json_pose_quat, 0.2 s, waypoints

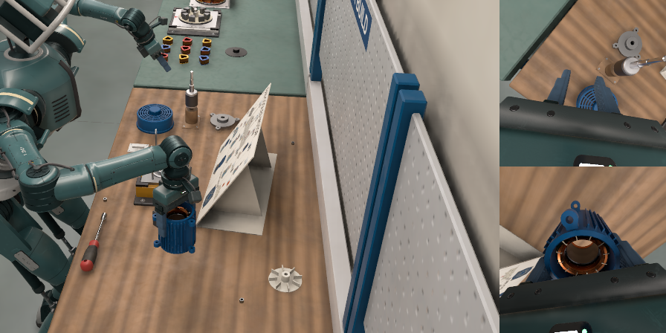R 478 -368 172, 0 -1 -100, -64 -77 1, 84. L 349 462 184, 45 23 -86, 45 -89 0, 40. Base. Camera 616 -1591 1211, 2 82 -57, 100 1 6
{"right": {"position": [0.478, -0.368, 0.172], "rotation": [0.004, 0.940, -0.340, 0.003], "gripper": 0.084}, "left": {"position": [0.349, 0.462, 0.184], "rotation": [0.061, -0.939, -0.223, -0.253], "gripper": 0.040}, "base": [0.000, 0.000, 0.000]}

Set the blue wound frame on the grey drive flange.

{"right": {"position": [0.458, -0.318, 0.201], "rotation": [0.000, 0.953, -0.303, 0.001], "gripper": 0.073}, "left": {"position": [0.348, 0.463, 0.184], "rotation": [0.061, -0.939, -0.223, -0.254]}}
